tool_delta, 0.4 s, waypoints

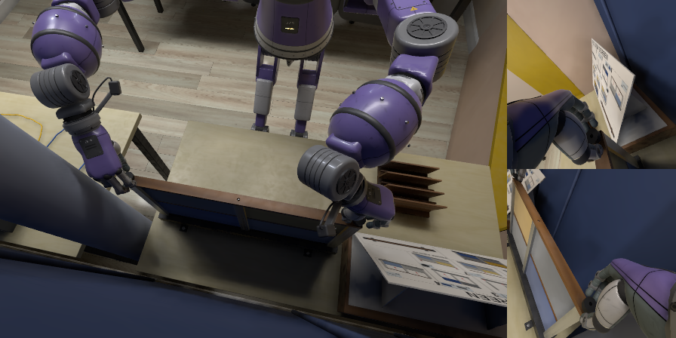R -313 587 259, 0 100 0, 35 -1 -94, 28, tips 15 25 124, 24 69 125, 6 69 125, -10 40 66. L 197 588 151, -1 100 0, -100 -1 7, 28, tips 15 -25 124, 24 -69 125, 6 -68 125, -10 -41 66. Base. Camera 1657, -4 91 42, 100 4 0

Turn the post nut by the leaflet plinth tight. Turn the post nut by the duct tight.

R500500500500500496501t500500500i500500500m500499500r500500500 L499500501500500495501t500499500i500501500m500500500r500500500 B500500500
